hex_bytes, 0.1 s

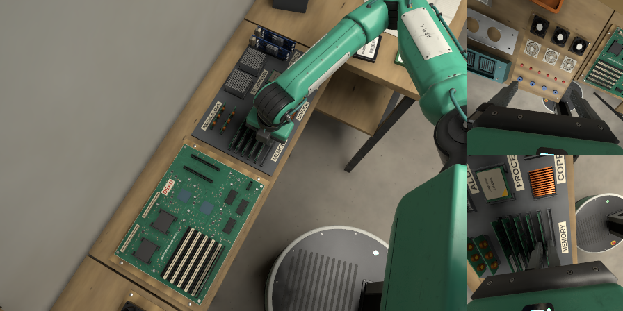R 87 970 407, 0 100 0, 88 0 -48, 11. L -172 757 -196, 0 100 0, 27 0 96, 110. Base. Camera 981, 0 94 35, 100 0 0

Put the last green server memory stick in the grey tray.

800800800800800800D7C800800800800800800000800800800
